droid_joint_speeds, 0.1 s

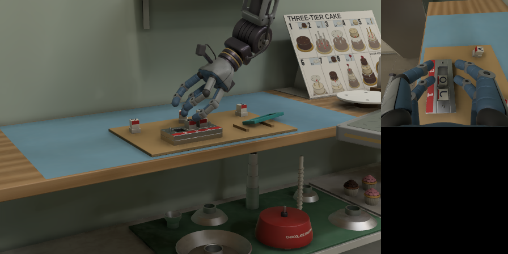R joints 6 49 113 83 49 -64, 809 128 81, 20 73 -66, 96 -28 -1, 40, tips 18 -28 146, 18 28 147, -18 28 147, -18 -28 147. Torso joints 460. Base. Camera -111 1034 379, 68 -68 -26, -71 -71 -1

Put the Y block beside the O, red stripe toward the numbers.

[0.11, -0.11, -0.06, 0.35, -0.21, 0.22, 0.68, 0.000, 0.000, 0.000, 0.000, 0.000, 0.000, 0.000, 0.000, 0.000, 0.000, 0.000, 0.000, 0.000, 0.000, 0.000, 0.00]
